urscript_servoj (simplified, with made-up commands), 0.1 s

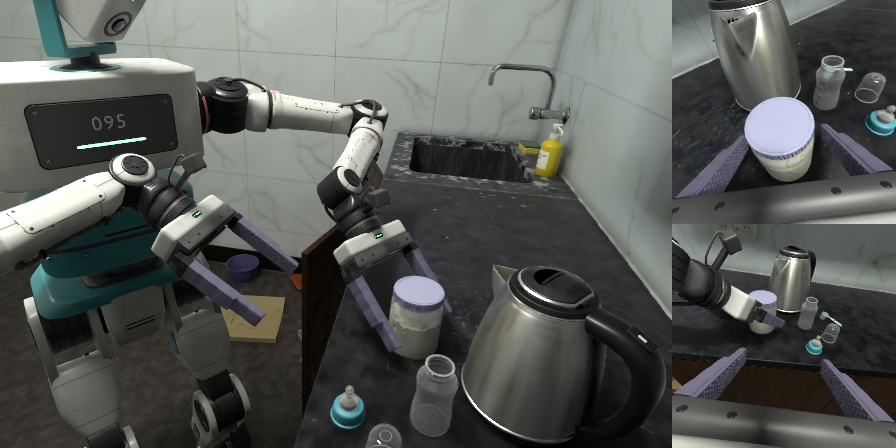R joints 77 12 -90 127 -158 83 79, 421 121 112, 68 49 -55, 59 -81 1, 120. L joints 70 69 -85 123 -152 60 74, 556 304 44, 76 4 -64, 5 -100 0, 118. Torso joints 327. Camera 871 -136 482, -69 57 -45, 63 78 3
right: servoj([1.3382, 0.2108, -1.5736, 2.2089, -2.7567, 1.4525, 1.3736])
right: rq_move(15)
left: servoj([1.2146, 1.2081, -1.4890, 2.1472, -2.6530, 1.0492, 1.2954])
left: rq_move(21)
set_torso([0.327])

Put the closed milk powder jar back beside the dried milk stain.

right: servoj([1.3381, 0.2114, -1.5737, 2.2089, -2.7569, 1.4516, 1.3735])
left: servoj([1.2107, 1.2008, -1.4890, 2.1361, -2.6571, 1.0448, 1.2958])
left: rq_move(26)
